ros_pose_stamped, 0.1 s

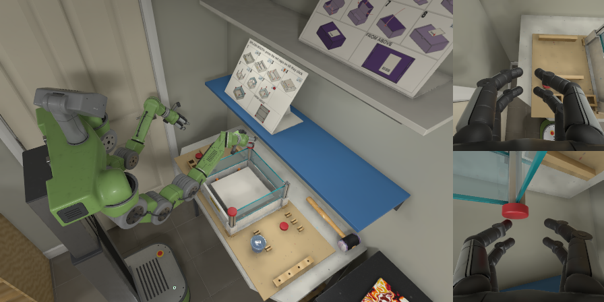R 802 105 222, 77 31 -55, -38 93 0, 52, tips 18 -34 147, 18 34 147, -18 34 146, -18 -34 147. L 542 401 229, 64 0 -77, 1 -100 0, 18, tips 18 17 147, 18 -17 147, -18 -17 146, -18 17 146. Base. Camera 117 -812 1240, 36 61 -70, 86 -51 0
right_pose: {position: {x: 0.8024, y: 0.1052, z: 0.2224}, orientation: {x: -0.169, y: 0.865, z: 0.091, w: 0.463}}
right_gripper: {position: 0.0525}
right_thumb: {thumb_x: 0.0181, thumb_y: -0.0343, thumb_z: 0.1467}
right_index: {index_x: 0.0184, index_y: 0.0341, index_z: 0.1468}
right_middle: {middle_x: -0.0184, middle_y: 0.0336, middle_z: 0.1464}
right_ring: {ring_x: -0.0184, ring_y: -0.0336, ring_z: 0.1465}
left_pose: {position: {x: 0.5422, y: 0.4011, z: 0.2289}, orientation: {x: 0.940, y: 0.005, z: 0.342, w: 0.000}}
left_gripper: {position: 0.0180}
left_thumb: {thumb_x: 0.0181, thumb_y: 0.0171, thumb_z: 0.1465}
left_index: {index_x: 0.0184, index_y: -0.0170, index_z: 0.1469}
left_middle: {middle_x: -0.0184, middle_y: -0.0171, middle_z: 0.1461}
left_ring: {ring_x: -0.0184, ring_y: 0.0169, ring_z: 0.1463}
base: {forward: 0.0000, left: 0.0000, turn_left: 0.000}

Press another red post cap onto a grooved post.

right_pose: {position: {x: 0.7973, y: 0.1182, z: 0.2106}, orientation: {x: -0.169, y: 0.866, z: 0.090, w: 0.463}}
right_gripper: {position: 0.0521}
right_thumb: {thumb_x: 0.0181, thumb_y: -0.0347, thumb_z: 0.1467}
right_index: {index_x: 0.0184, index_y: 0.0343, index_z: 0.1467}
right_middle: {middle_x: -0.0184, middle_y: 0.0334, middle_z: 0.1465}
right_ring: {ring_x: -0.0184, ring_y: -0.0330, ring_z: 0.1467}
left_pose: {position: {x: 0.5421, y: 0.4018, z: 0.2287}, orientation: {x: 0.940, y: 0.005, z: 0.342, w: 0.001}}
left_gripper: {position: 0.0182}
left_index: {index_x: 0.0184, index_y: -0.0170, index_z: 0.1471}
left_middle: {middle_x: -0.0184, middle_y: -0.0171, middle_z: 0.1459}
left_ring: {ring_x: -0.0184, ring_y: 0.0175, ring_z: 0.1461}
base: {forward: 0.0000, left: -0.0002, turn_left: 0.000}
